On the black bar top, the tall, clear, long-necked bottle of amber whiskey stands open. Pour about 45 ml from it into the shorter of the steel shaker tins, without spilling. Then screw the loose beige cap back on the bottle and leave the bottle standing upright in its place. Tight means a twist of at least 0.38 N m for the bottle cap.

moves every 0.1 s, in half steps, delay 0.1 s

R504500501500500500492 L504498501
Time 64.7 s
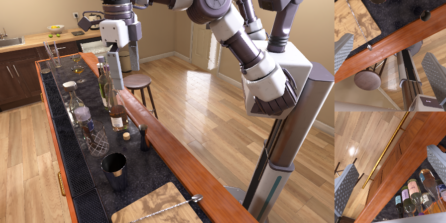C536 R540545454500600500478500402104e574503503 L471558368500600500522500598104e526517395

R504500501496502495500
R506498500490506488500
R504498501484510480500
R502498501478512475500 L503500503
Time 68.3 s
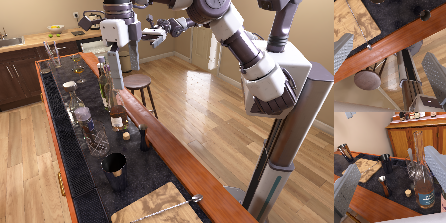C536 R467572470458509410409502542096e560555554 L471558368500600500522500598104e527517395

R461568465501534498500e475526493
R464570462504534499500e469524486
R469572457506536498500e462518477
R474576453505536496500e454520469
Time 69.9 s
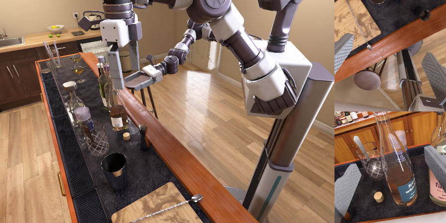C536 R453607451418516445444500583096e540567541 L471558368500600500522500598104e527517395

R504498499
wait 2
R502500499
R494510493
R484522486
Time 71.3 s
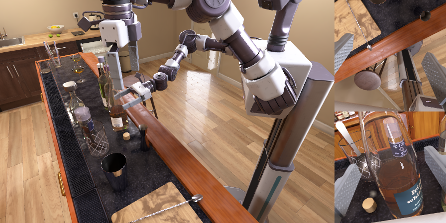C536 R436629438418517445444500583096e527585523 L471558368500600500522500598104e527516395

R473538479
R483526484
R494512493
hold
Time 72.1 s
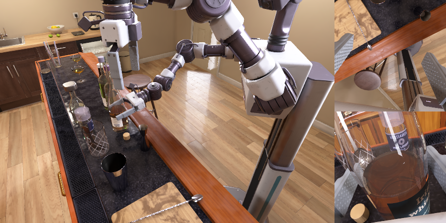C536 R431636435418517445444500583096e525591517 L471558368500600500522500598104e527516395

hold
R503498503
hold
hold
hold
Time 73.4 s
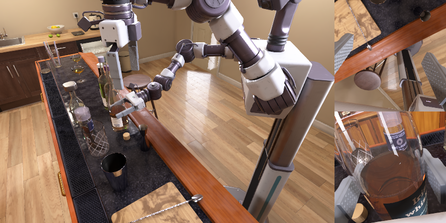C536 R431636435418517446445500583078e525591517 L471558368500600500522500598104e527516395

hold
hold
hold
hold
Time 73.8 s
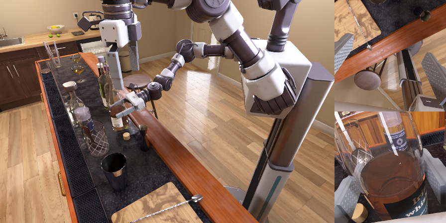C536 R431636435418517446445500583078e525591517 L471558368500600500522500598104e527516395

R504478499
R508460498500498500500e496472501
R519432493497496497500e499446511
R535420486495492491500
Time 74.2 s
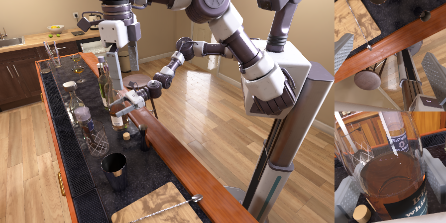C536 R432630435419519444444501583078e525585519 L471559368500600500522499598104e527517395

R563424472493488483500
R583440462491482476500
R593450455490480472500
R595452452489480470500e513444509
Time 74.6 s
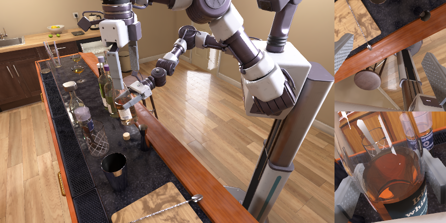C536 R447619427430528435436516576078e528572524 L471558368500600500522500598104e527517395

R595452452489480470500e514442504
R595452454491478469500
R593454455492478471500
R595456452489480470500
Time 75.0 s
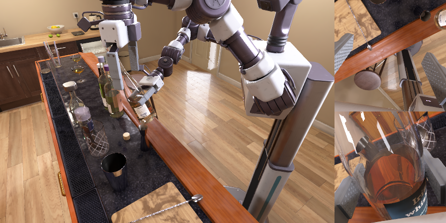C536 R465611418448538424432535564078e531560525 L471559368500600500522500598104e527517395

R592464451489480470500e501480489
R587474446489480470500e496488485
R579486442489480470500e489500476
R572500438489480470500e481516470
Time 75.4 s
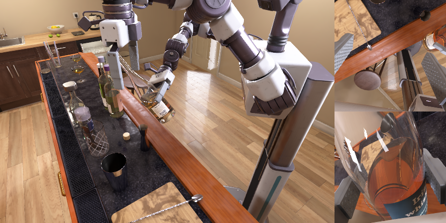C536 R483607406468542415434554552078e531557522 L471558368500600500522500598104e527517395

R564512434491478469500e475528461
R559522431491480469500e469542457
R557534430489480468500e466554447
R555540428489480468500
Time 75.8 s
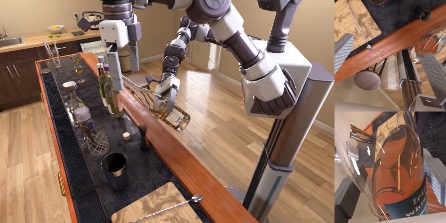C536 R494612392491541409441571538078e525564513 L471559368500600500522500598104e527516395

R552544427491480469500
R550542426491480469500
R550542426491480467500
R549540430489482470500
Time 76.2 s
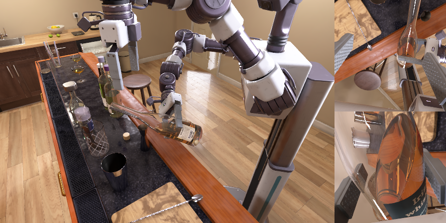C536 R504622376513535407455585526078e519578499 L471559368500600500522500598104e527516395

R545536437490484474500
R539530447493486477500
R531520462495488481500
R522512475496492487500
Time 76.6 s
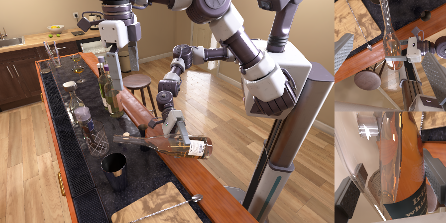C536 R511630363529527408468593517078e518591487 L471559368500600500522500598104e527516395

R512504490
hold
hold
hold
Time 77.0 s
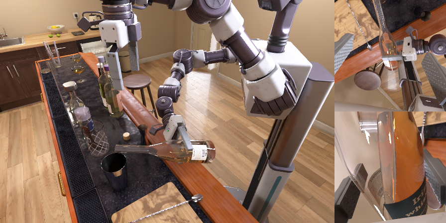C536 R512631362531525408470594516078e519593485 L471559368500600500522500598104e527516395

R505494503499500498500
R502492501499500496500
R499490504500500492500
R500488506501500489500
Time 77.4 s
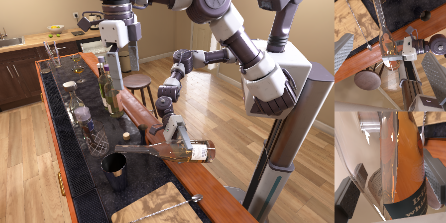C536 R512631362532525408472595516078e519594484 L471559368500600500522500598104e527516395

R504488505501500489500
R509488504501500489500
R509486504503500487500
R509486504503500487500
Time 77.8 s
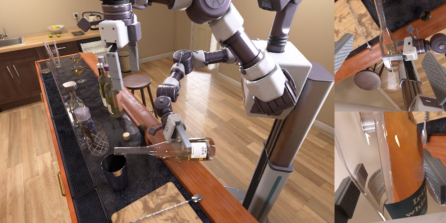C536 R512630362533524409480596518078e519594485 L471559368500600500522500598104e527516395

R507486504501500489500
R507486504502500491500
R507480504502500491500 L505498503
R507478504500500492500
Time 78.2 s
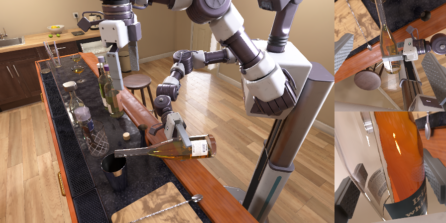C536 R513627362535523409486597519078e519594485 L471559368500600500522500598104e527516395

R505478503500500492500
R505480503500500494500
R505480503500500494500
R505484503500500494500
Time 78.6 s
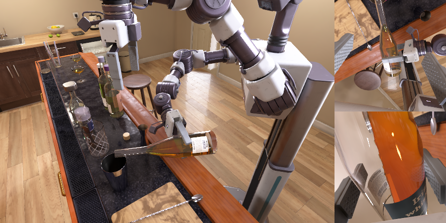C536 R513624363536522409491598520078e519593485 L471559368500600500522500598104e527516395

R505486503501500496500
R505488503501500496500
R505488503
hold
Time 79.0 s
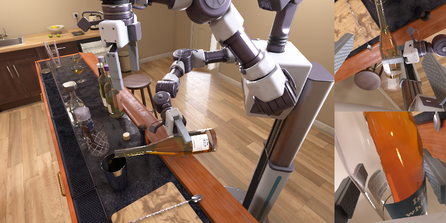C536 R514623363537521410494598521078e519593485 L471559368500600500522500598104e527516395

hold
hold
hold
hold
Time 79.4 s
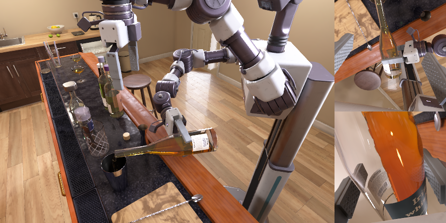C536 R514623363537521409494598521078e519593485 L471559368500600500522500598104e527516395

hold
R505492505
hold
hold
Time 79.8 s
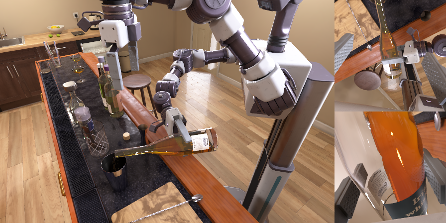C536 R514623363537521409494598521078e519593486 L471559368500600500522500598104e527516395

hold
hold
hold
hold
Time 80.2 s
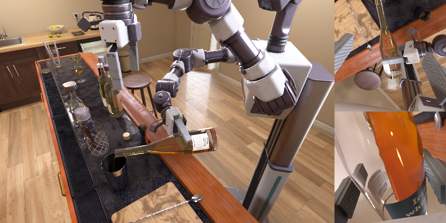C536 R514623363537521409494598521078e519593486 L471559368500600500522500598104e527516395

hold
hold
hold
hold
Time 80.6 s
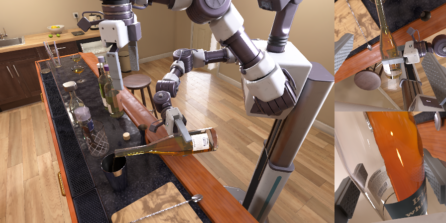C536 R514623363537521409494598521078e519593486 L471559368500600500522500598104e527516395

hold
hold
hold
hold
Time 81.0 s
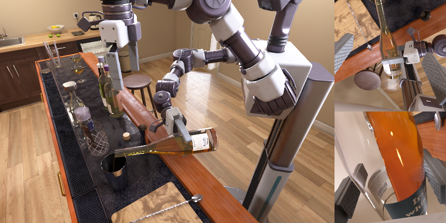C536 R514623363537521409494598521078e519593486 L471559368500600500522500598104e527516395

hold
hold
hold
hold
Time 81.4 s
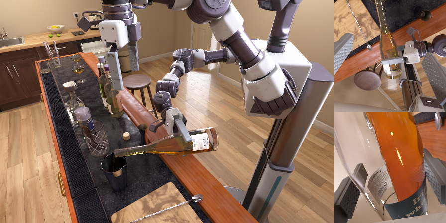C536 R514623363537521409494598521078e519593486 L471559368500600500522500598104e527516395

hold
hold
hold
hold
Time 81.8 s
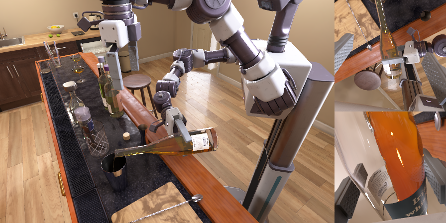C536 R514623363537521409494598521078e519593486 L471559368500600500522500598104e527516395

hold
hold
hold
R505496503
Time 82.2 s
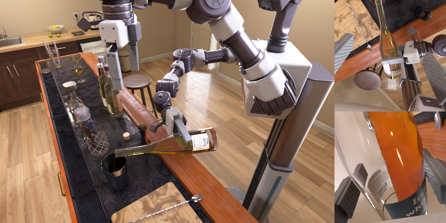C536 R514623363537521409494598521078e519593486 L471559368500600500522500598104e527516395

R502506501497500505500
R502518501497500511500
R501526502496500516500
R499526502495500520500
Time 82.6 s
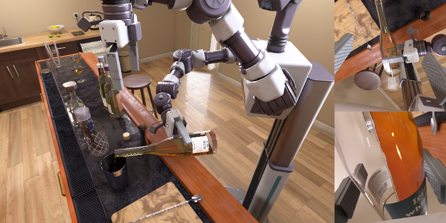C536 R513627363535523409487597519078e519594485 L471559368500600500522500598104e527516395

R494520502494500524500
R490512501494502529500e498490494
R488496503495504533500
R492482508497508534500
